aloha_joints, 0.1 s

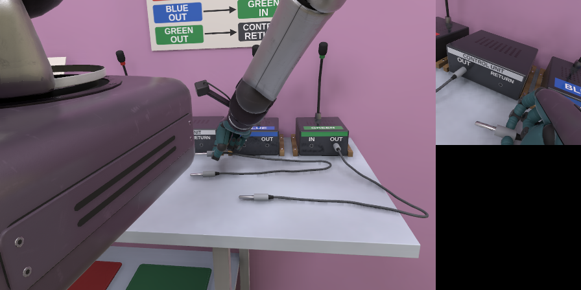R joints 43 82 46 89 -26 2 -18, 614 46 29, -5 42 -91, 98 22 5, 2, tips 18 34 106, 19 57 107, 7 45 63, -10 42 57, -22 42 51. Torso joints 761. Base. Camera -139 -214 328, 90 30 -32, 30 -95 -5
[0.753, 1.434, 0.811, 1.555, -0.450, 0.032, -0.320, 0.02, 0.018, 0.034, 0.106, 0.019, 0.057, 0.107, 0.007, 0.045, 0.063, -0.010, 0.042, 0.057, -0.022, 0.042, 0.051, 0.761, 0.000, 0.000, 0.000]

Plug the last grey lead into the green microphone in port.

[0.743, 1.248, 0.686, 1.777, -0.297, -0.315, -0.223, 0.00, 0.019, 0.042, 0.101, 0.020, 0.049, 0.103, 0.007, 0.044, 0.063, -0.010, 0.043, 0.056, -0.021, 0.042, 0.051, 0.761, 0.000, 0.000, 0.000]
